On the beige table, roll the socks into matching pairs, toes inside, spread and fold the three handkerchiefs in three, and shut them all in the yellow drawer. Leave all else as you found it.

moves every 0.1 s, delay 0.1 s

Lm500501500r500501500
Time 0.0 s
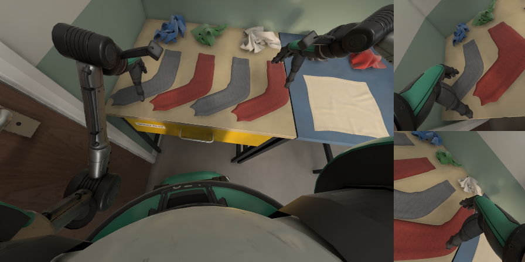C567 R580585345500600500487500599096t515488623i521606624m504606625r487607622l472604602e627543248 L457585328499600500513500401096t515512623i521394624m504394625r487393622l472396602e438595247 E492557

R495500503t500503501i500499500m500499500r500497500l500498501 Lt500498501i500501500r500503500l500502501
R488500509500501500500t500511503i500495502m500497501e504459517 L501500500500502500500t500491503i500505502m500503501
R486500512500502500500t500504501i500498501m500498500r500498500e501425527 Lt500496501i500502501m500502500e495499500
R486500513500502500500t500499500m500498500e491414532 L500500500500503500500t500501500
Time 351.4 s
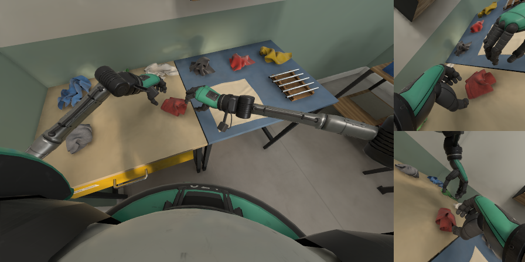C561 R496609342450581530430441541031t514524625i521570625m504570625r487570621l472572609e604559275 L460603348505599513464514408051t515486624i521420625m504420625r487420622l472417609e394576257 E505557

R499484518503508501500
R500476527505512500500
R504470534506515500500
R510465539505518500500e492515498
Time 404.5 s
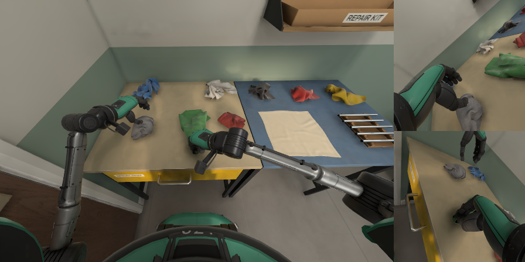C552 R502616314494600507432491573000t514553620i522555626m504556625r487549622l472551610e601578263 L446595345515590540469543415046t515484624i521423625m504423625r487421622l472419609e425601232 E500546

R497500491 B511499498
R497500488 B513499497
R496500486e501500498 B514498496
R496500484500499500500 B515498496
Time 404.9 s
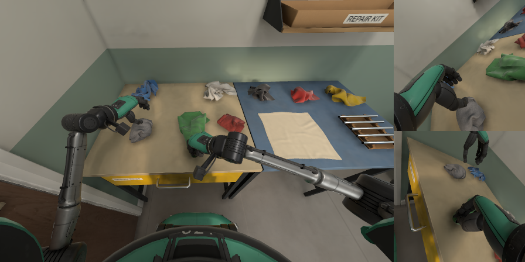C552 R501615310494600507431491572000t514553620i522555626m504556625r487549622l472551610e601579262 L446595345515590540469543415046t515484624i521423625m504423625r487421622l472419609e425601232 E500546

R497500484 B516498496
R496500484499499500500 B516498496
R496499485 B515498496
R496499486500499500500 B514499497
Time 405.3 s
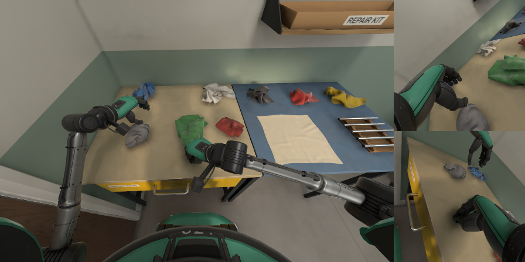C552 R499616303494600507430491571000t514553620i522555626m504556625r487549622l472551610e601580261 L446595345515590540469543415046t515484624i521423625m504423625r487421622l472419609e425601232 E500546

R497500487 B513499497
R497500489500499499500 B511499497
R498499492 B508499498
R499499495 B506499498
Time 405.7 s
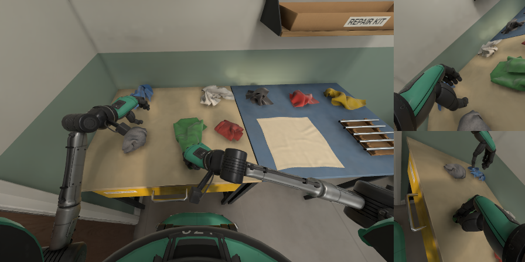C552 R498616298494600506430491570000t514553620i522555626m504556625r487549622l472551610e601581259 L446595345515590540469543415046t515484624i521423625m504423625r487421622l472419609e425601232 E500546

R499499496
hold
R500500499
hold
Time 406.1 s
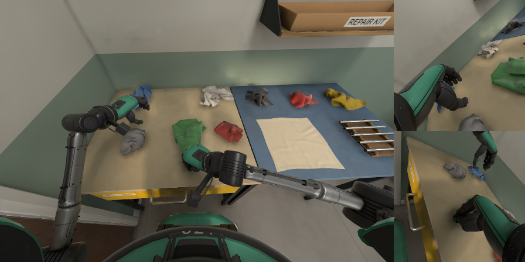C552 R497616297494600506429492570000t514553620i522555626m504556625r487549622l472551610e600582259 L446595345515590540469543415046t515484624i521423625m504423625r487421622l472419609e425601232 E500546

hold
hold
L514503506498506502500r500501500l500501500
L527506511496513504500t500499500r500502500
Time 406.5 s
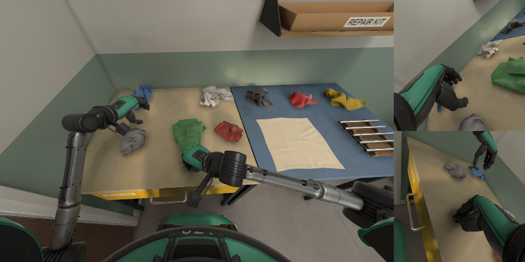C552 R497616297494600506429492570000t514553620i522555626m504556625r487549622l472551610e600582259 L446595345515590540469543415046t515484624i521423625m504423625r487421622l472419609e425601232 E500546

L534508515495517505500i500501500m500501500l500501500
L534508515495517505500l500501500
Rm501490496 L534508515495516505500t500495500i500503500m500502500
L534508514495516505500t500499500i501500500m500501500r500501500l500501500
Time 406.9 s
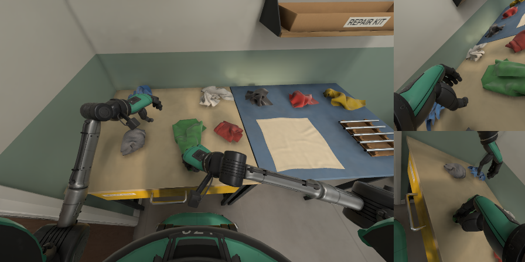C552 R498616297494600506429492570000t514553619i522555626m504556625r487549622l472551610e601582259 L458598350516594531450535421045t515483624i521423625m504423625r488423622l472420609e423599243 E500546

L535508514495516505500i500501500l500501500
L535508515495517505500t500501500l500501500e513490536
L535508515495517505500l500501500
L535508514495516504500t500499500r500501500l500501500
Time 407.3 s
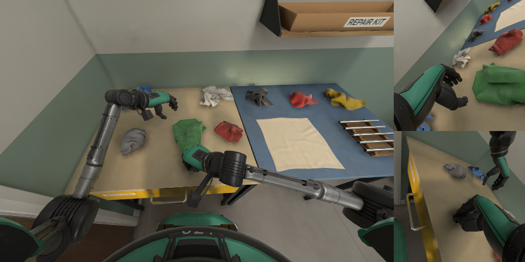C552 R498616297494600506429492570000t514553620i522555626m503556626r487549622l472551610e601582259 L472602356515597520431524432042t515482624i521425625m504424625r488424622l472421609e425595258 E500546

L534508514495516505500m500501500
L535508514495516505500r500501500l500501500
L535507514495516505500t500495500i500503500m500502500e516475535
L533507512496515504500t500499500i500501500m500501500e511472533
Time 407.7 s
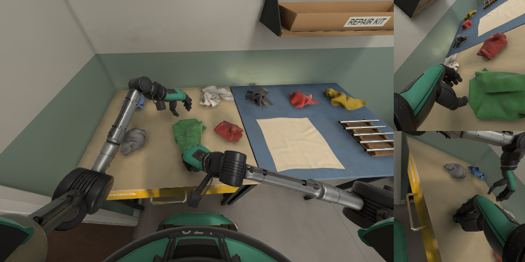C552 R498615297494600506429492570000t514553620i522555626m503556626r487549622l472551610e601582259 L485605361511599509415514449041t515481624i521425625m504425625r488425622l472422609e433588272 E500546

L520504508498510503500e506480521
Lt500502500e502492508
hold
hold
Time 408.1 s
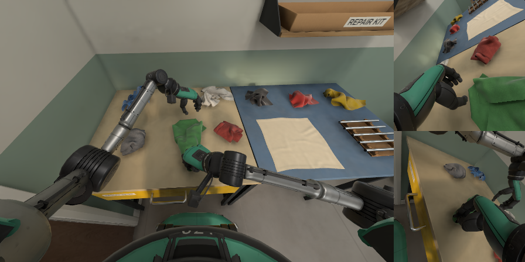C552 R497616297494600506429492570000t514553620i522555626m503556626r487549622l472551610e600582259 L494608365507600503408508461039t515480624i521426625m504426625r488425622l472423609e436580282 E500546

hold
hold
L494501491501502494500
L488501481503503488500
